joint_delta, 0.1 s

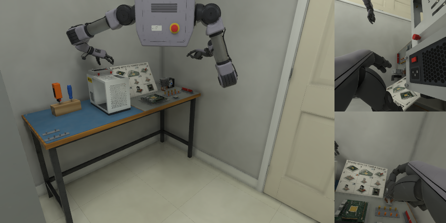R joints -7 21 136 62 -65 -6, 418 -141 1111, 13 60 -79, 75 46 47, 0, tips 33 78 95, 26 110 121, 5 40 64, -11 38 58, -27 36 55. L joints 2 71 75 129 -71 -130, 463 550 1070, 64 -14 -76, 4 99 -16, 96, tips 15 11 123, 26 -104 125, 5 -102 126, -11 -40 66, -27 -38 59. Torso joints 582. Base. Camera -1154 -150 1353, 92 11 -38, 13 -99 1

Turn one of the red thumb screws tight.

R500500500499499500500t500500500i500500500m500500500r500500500l500499501 Lt500501500i500498500m500496499r500500500l500500499 B500500500
